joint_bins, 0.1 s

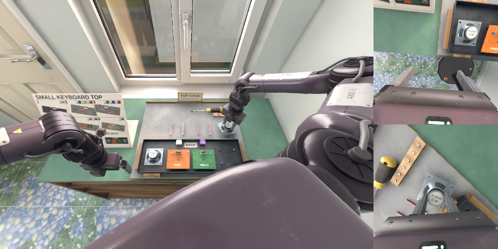R joints 88 78 -120 93 -58 -3 0, 390 -467 76, 0 0 -100, -97 -26 0, 43. L joints 104 33 -121 115 -64 2 139, 404 123 174, 0 0 -100, -50 -86 0, 110. Torso joints 767. Base. Head -30 55. Camera 118 -39 727, 49 -29 -82, -50 -87 0

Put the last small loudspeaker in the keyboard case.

131 133 129 136 124 125 119 75 128 128 128 128 128 128 128 255 128 128 128 128 128 128
